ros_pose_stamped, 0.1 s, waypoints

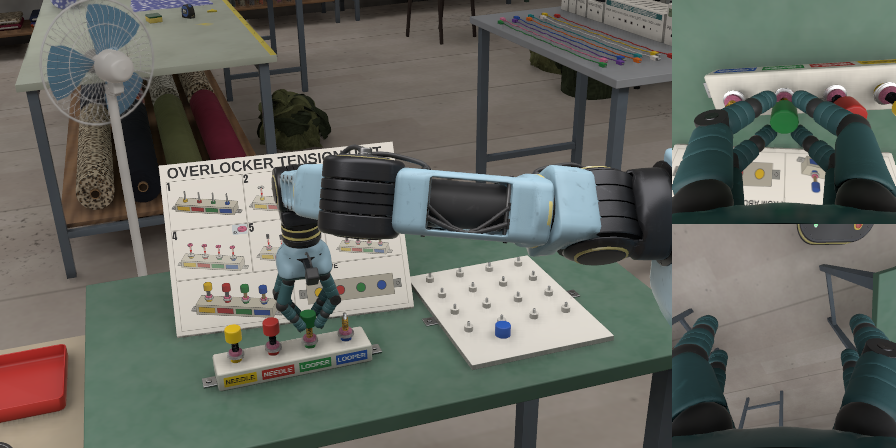R 361 -307 279, 0 0 -100, 0 100 0, 112, tips 19 -66 131, 19 66 131, -19 66 131, -19 -66 131. L 314 602 90, 1 0 -100, -22 98 0, 13, tips 19 14 131, 19 -14 131, -19 -15 131, -19 15 131. Base. Camera -801 492 770, 90 5 -42, 3 -100 -5
right_pose: {position: {x: 0.3607, y: -0.3070, z: 0.2792}, orientation: {x: 0.000, y: -1.000, z: 0.000, w: 0.001}}
right_gripper: {position: 0.1117}
right_thumb: {thumb_x: 0.0186, thumb_y: -0.0659, thumb_z: 0.1312}
right_index: {index_x: 0.0186, index_y: 0.0657, index_z: 0.1312}
right_middle: {middle_x: -0.0186, middle_y: 0.0657, middle_z: 0.1312}
right_ring: {ring_x: -0.0186, ring_y: -0.0657, ring_z: 0.1312}
left_pose: {position: {x: 0.3136, y: 0.6022, z: 0.0902}, orientation: {x: -0.111, y: 0.994, z: -0.001, w: 0.003}}
left_gripper: {position: 0.0125}
left_thumb: {thumb_x: 0.0190, thumb_y: 0.0144, thumb_z: 0.1312}
left_index: {index_x: 0.0186, index_y: -0.0143, index_z: 0.1310}
left_middle: {middle_x: -0.0186, middle_y: -0.0145, middle_z: 0.1309}
left_ring: {ring_x: -0.0186, ring_y: 0.0147, ring_z: 0.1310}
base: {forward: 0.0000, left: 0.0000, turn_left: 0.000}

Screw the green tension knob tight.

right_pose: {position: {x: 0.3606, y: -0.3065, z: 0.2793}, orientation: {x: 0.000, y: -1.000, z: -0.001, w: 0.000}}
left_pose: {position: {x: 0.3126, y: 0.6020, z: 0.0900}, orientation: {x: -0.308, y: 0.951, z: -0.002, w: 0.001}}
left_index: {index_x: 0.0186, index_y: -0.0139, index_z: 0.1312}
left_middle: {middle_x: -0.0186, middle_y: -0.0141, middle_z: 0.1309}
left_ring: {ring_x: -0.0186, ring_y: 0.0144, ring_z: 0.1311}
base: {forward: -0.0001, left: 0.0000, turn_left: 0.000}
